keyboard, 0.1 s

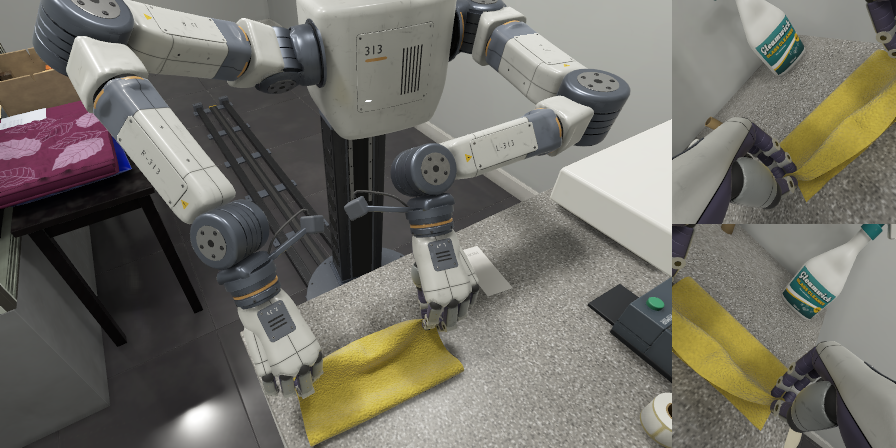R -73 522 268, 1 100 -1, 55 -1 -84, 0, tips 15 39 125, 21 53 125, 4 52 125, -12 47 122, -28 49 109. L 112 523 352, 0 100 -1, -23 1 97, 0, tips 15 -39 125, 21 -54 126, 4 -53 125, -12 -48 122, -28 -50 109. Base. Camera 1443, -4 68 74, 100 5 0

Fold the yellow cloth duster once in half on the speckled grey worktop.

R> f6 w1 L> a1 f5 w2
